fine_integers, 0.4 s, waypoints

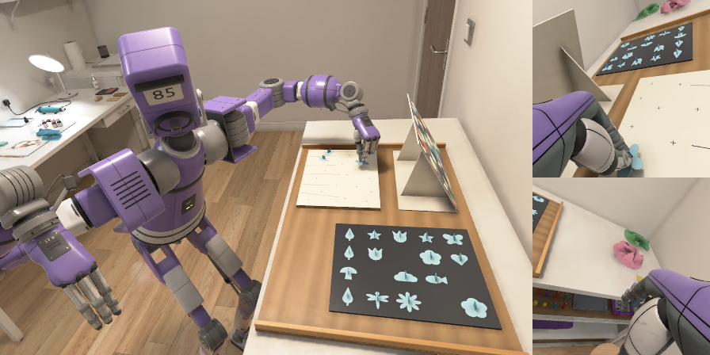R 316 -368 1117, 0 0 -100, 100 0 0, 96, tips 15 -12 123, 21 106 124, 4 106 125, -13 107 122. L 346 507 942, -1 -16 -99, -93 37 -6, 0, tips 15 -41 124, 16 -53 126, 6 -44 66, -10 -42 59. Camera 850 -427 1587, -61 57 -55, 74 66 -13
31637,-36758,111668,22211,22213,9,9600,1493,-1203,12307,2112,10564,12424,394,10632,12533,-1255,10668,12163,34627,50730,94176,17056,-25141,2020,0,1475,-4123,12446,1638,-5289,12574,608,-4418,6629,-999,-4169,5872

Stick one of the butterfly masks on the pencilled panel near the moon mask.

31633,-36742,111653,22210,22213,7,9600,1492,-1200,12307,2112,10562,12425,393,10631,12533,-1256,10666,12164,34609,50865,91812,17170,-25095,2047,0,1508,-4718,12237,1757,-4519,12305,609,-4418,6617,-995,-4145,5887
